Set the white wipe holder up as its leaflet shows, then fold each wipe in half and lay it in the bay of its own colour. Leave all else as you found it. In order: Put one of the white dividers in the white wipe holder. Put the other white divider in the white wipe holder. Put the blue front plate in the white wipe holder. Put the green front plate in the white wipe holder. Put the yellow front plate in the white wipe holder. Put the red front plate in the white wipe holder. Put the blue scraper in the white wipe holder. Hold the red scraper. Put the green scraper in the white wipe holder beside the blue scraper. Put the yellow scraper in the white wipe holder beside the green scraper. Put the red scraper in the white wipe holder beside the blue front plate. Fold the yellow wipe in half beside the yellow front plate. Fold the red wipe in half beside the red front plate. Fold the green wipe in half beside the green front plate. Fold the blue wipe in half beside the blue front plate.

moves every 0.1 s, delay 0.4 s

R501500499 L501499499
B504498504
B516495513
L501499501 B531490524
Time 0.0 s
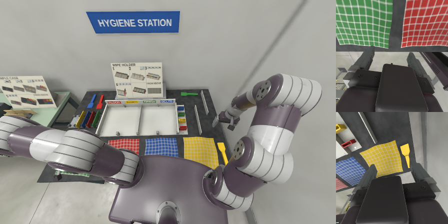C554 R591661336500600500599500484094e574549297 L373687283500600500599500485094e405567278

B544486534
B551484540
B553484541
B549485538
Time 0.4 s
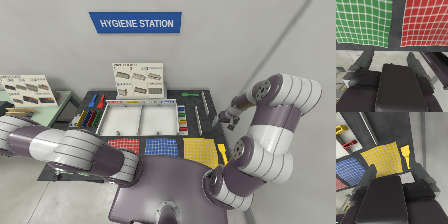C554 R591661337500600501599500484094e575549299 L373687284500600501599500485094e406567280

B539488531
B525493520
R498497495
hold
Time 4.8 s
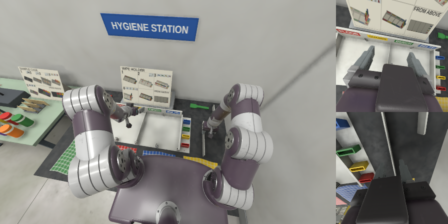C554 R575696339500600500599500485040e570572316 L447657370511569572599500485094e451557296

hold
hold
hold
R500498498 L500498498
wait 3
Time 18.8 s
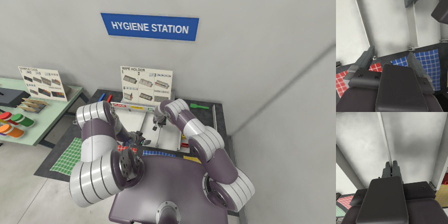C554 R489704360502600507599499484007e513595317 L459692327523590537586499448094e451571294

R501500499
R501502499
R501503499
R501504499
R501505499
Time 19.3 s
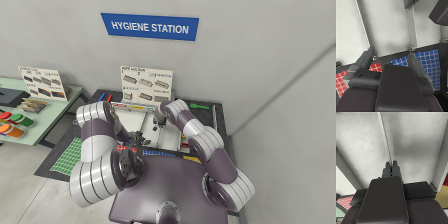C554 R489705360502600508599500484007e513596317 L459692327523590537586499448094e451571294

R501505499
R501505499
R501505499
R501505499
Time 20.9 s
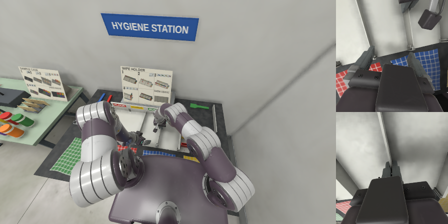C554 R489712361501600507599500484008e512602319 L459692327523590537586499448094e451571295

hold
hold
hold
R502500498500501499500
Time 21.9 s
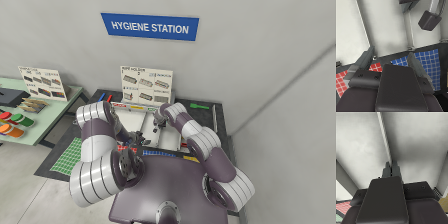C554 R489712360502600508599499484007e512602318 L459692327523590537586499448094e451571294

hold
hold
hold
hold
hold
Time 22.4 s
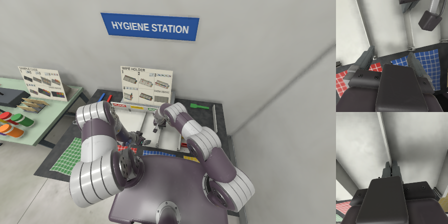C554 R489712360502600508599499484007e513602318 L460692327523590537586499448094e451571294

R502498499
hold
R502497499
hold
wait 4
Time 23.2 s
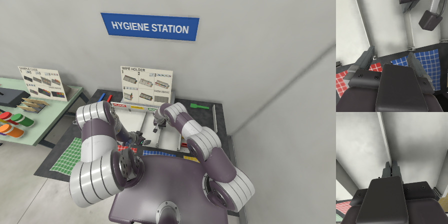C554 R489712360502600507599499484007e513601318 L460692327523590537586499449094e451571294

hold
R501500499
R501504499
R501507499
R501508499
R501510500
hold
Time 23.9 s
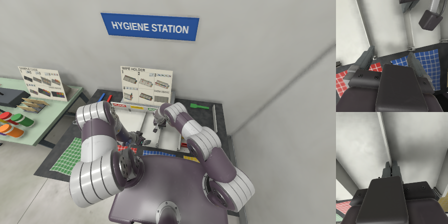C554 R489712360502600508599499484007e513601318 L460692327523590537586499448094e451571294

hold
R503510499
hold
R503511499
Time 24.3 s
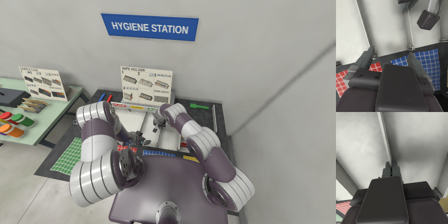C554 R488712361502600508599499484008e512603319 L459692328523590537586499448094e451571295

hold
R503510499
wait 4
R503507499
R504504499499500500511
hold
hold
hold
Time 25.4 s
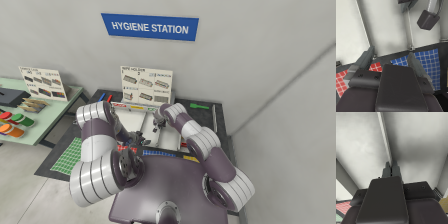C554 R488712361502600508599500484007e512603319 L459692328523590537586499448094e451571295

R501498498501500500509
R500497498
R500497499
hold
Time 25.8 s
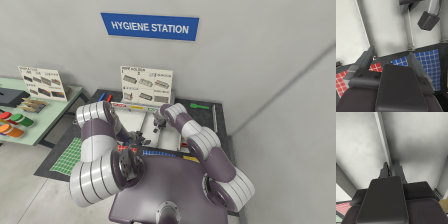C554 R489714360502600507599499484018e513603318 L459692327523590537586499449094e451571294

hold
hold
hold
R501492499
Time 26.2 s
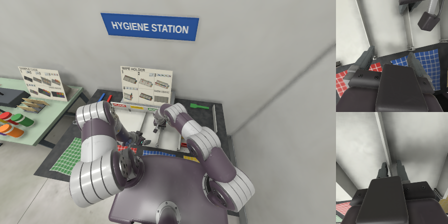C554 R489713360502600508599499484027e512602318 L459692327523590537586499449094e451571294

R501484499500500500503
R500472499500501500503
R502464498
R508463498500500500500
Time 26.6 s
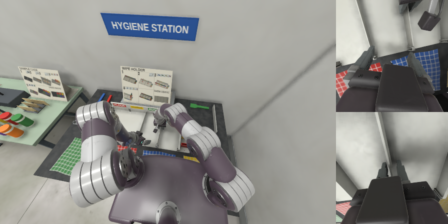C554 R489713360502600508599499484027e512602318 L459692327523590537586499448094e451571294

R517469498
R529478498500500500500
R539487498501500500500
R545492499
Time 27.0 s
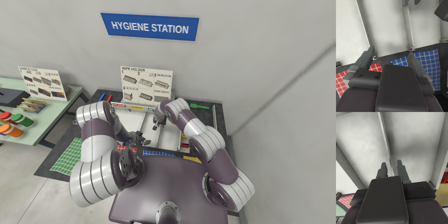C554 R489703360502600508599500483030e513593316 L459692327523590537586499448094e451571294

R547494498501500499500
R547494498501500499500
R547494498501500499500
R548495497501500499500
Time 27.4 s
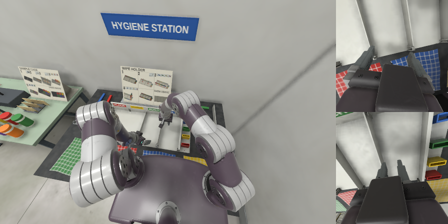C554 R503693360501600509599500484030e520582316 L459692327523590537586499448094e451571294

R548495497502500500500
R548495498
R547494499501500499500
R547496501501500499500
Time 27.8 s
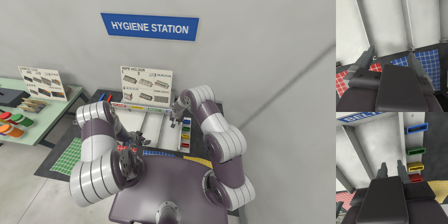C554 R522691359502599511599500484030e531576317 L459692327523590537586499448094e451571294

R546499504501500499500
R545501510502500499500
R545503514
R545504515502500499500
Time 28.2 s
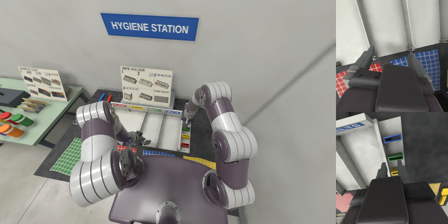C554 R539689359501599513599501484030e544571317 L459692327523590537586499448094e451571294

R544504516
R545505516502500499500
R545505516
R544505516502500499500
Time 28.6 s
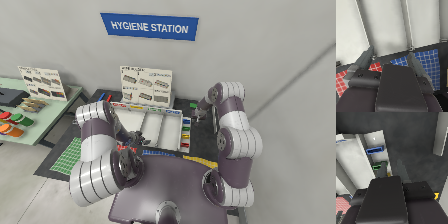C554 R560690363502599514599501484030e556572319 L459692327523590537586499448094e451571294

R544505516502500499500
R545504517502500499500
R544504517502500499500
R542504516
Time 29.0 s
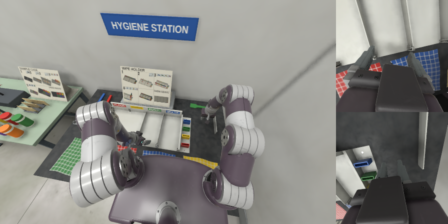C554 R579692370502599516599501484030e567577321 L459692327523590537586499448094e451571294

R538505514502500499500
R529503511
R520501508502501499500
R510500503
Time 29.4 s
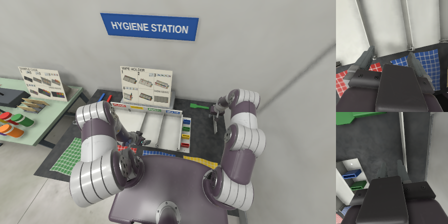C554 R597694377502598518599500485030e578585322 L459692327523590537586499448094e450571294

hold
hold
hold
R500499500
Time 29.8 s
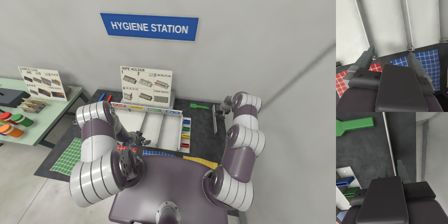C554 R608695381503598520599500484030e585592323 L459692327523590537586499448094e450571294

hold
R500501500
R499505501
R499511503500500500497
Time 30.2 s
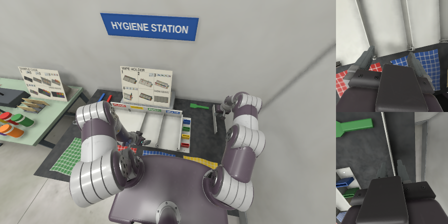C554 R608695381504598520599500484030e585592323 L459692327523590537586499448094e450571294

R500518506
R500523507
R500526507
R499526505501499500496
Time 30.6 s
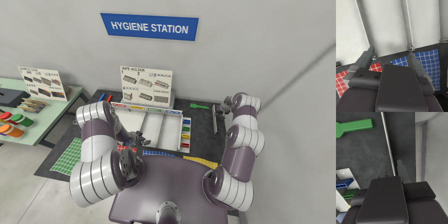C554 R608697382503598520599500484029e585593323 L459692327523590537586499448094e450571294

R499526503
R500521501501500500500
R500515500
R500508500
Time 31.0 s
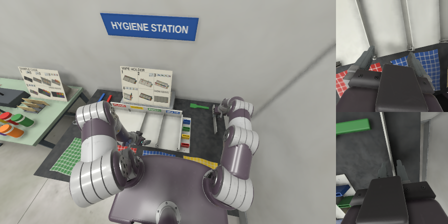C554 R608707385503598520599500484023e585604325 L459692327523590537586499448094e450571294

hold
hold
hold
R500499499
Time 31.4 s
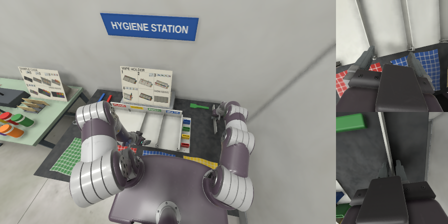C554 R608716386503598520599500484023e585614326 L459692327523590537586499449094e450571294

hold
hold
R499498499
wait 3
R500499499500500500487
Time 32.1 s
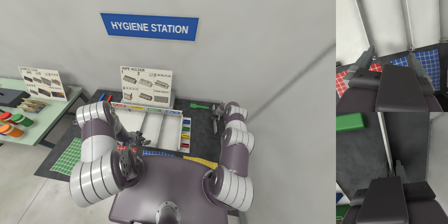C554 R608716386503598520599500484023e585615326 L459692327523590537586499448094e450571294

hold
hold
hold
R499499499500500500489
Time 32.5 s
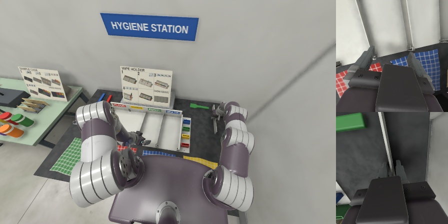C554 R608716386503598521599500484023e585615326 L459692327523590537586499448094e450571294

hold
hold
hold
hold
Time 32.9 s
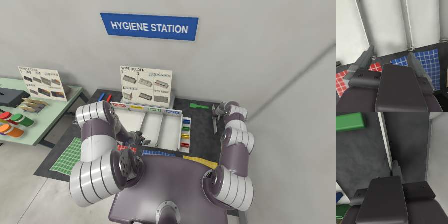C554 R608716386503598520599500484010e585615326 L459692327523590537586499448094e450571294

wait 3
R500494499
R499488498
R499479497
R499472494
R497468490500500500500
R494470485
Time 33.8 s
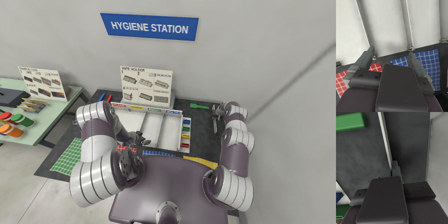C554 R608716386503598520599500484007e585614326 L459692327523590537586499448094e450571294

R489474477
R484480469
R481484463
R479485460
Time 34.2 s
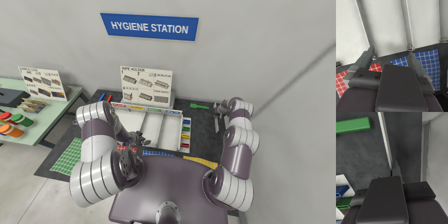C554 R607705384503598521599500484007e585602325 L459692327523590537586499448094e450571294

R478486458
R478487459
R474489464
R469492471
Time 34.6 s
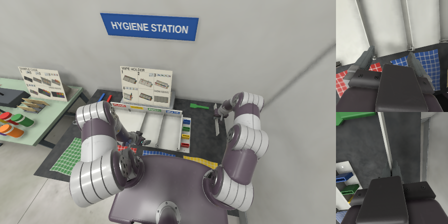C554 R603698375504598522599500484007e583586320 L459692327523590537586499448094e450571294

R463495480
R457497488
R454499492
R453499494
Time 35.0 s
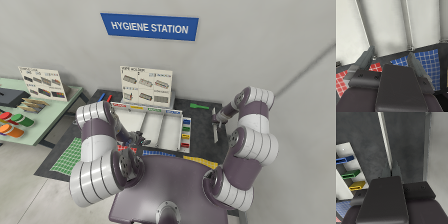C554 R592692357504598521599500484007e578574314 L459692327523590537586499448094e450571294

R452499495
R452498495
R452498496
R453498497
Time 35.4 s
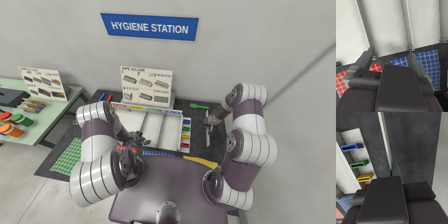C554 R576690351504598521599500484007e568569314 L459692327523590537586499449094e451571294

R453499499
R453500501
R455501504
R457501506
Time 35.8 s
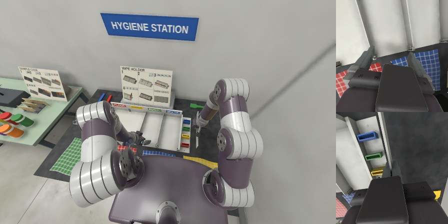C554 R558691349504598521599500484007e554567318 L459692327523590537586499449094e451571294

R458501507
R458501508500499500500
R456501508
R454501507
